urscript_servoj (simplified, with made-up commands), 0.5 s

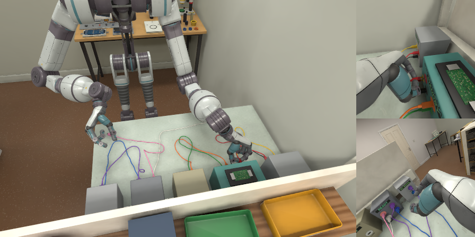R joints 19 38 -38 129 -24 -68 134, 608 -137 161, 73 50 -47, 57 -82 0, 16, tips 21 33 153, 23 83 155, 9 55 93. L joints 38 13 1 89 -21 -91 98, 778 447 77, 46 -4 -88, 12 -99 11, 0, tips 25 -43 133, 27 -70 136, 9 -57 77. Torso joints 536. Base. Camera 1180 28 943, -63 17 -76, 21 98 4
right: servoj([0.3301, 0.6628, -0.6601, 2.2559, -0.4271, -1.1860, 2.3439])
right: rq_move(222)
right: set_thumb([0.021, 0.033, 0.153])
right: set_index([0.023, 0.083, 0.155])
right: set_middle([0.009, 0.055, 0.093])
left: servoj([0.6577, 0.2255, 0.0235, 1.5554, -0.3693, -1.5830, 1.7188])
left: rq_move(255)
left: set_thumb([0.025, -0.043, 0.133])
left: set_index([0.027, -0.070, 0.136])
left: set_middle([0.009, -0.057, 0.077])
set_torso([0.536])
set_base([0.000, 0.000, 0.0000])

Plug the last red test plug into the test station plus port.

right: servoj([0.3309, 0.6625, -0.6601, 2.2544, -0.4261, -1.1852, 2.3438])
right: set_index([0.022, 0.083, 0.154])
left: servoj([0.6753, 0.2213, 0.0198, 1.5277, -0.3742, -1.5741, 1.7237])
left: set_thumb([0.027, -0.052, 0.129])
left: set_index([0.029, -0.059, 0.130])
left: set_middle([0.009, -0.057, 0.078])
